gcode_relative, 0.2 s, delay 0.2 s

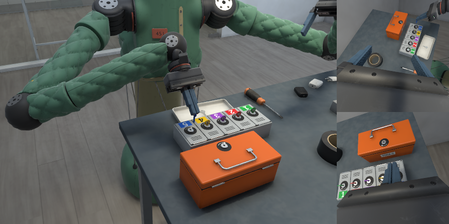R 665 -42 141, 73 15 -66, 20 -98 0, 1. L 621 355 332, 45 -62 -65, -88 -41 -23, 110. Camera 1327 -270 606, -81 18 -56, 22 98 1

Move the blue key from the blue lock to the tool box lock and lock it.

T1 G91 G1 X35.0 Y14.9 Z3.8 A0.0 B0.0 C0.0 S0.0
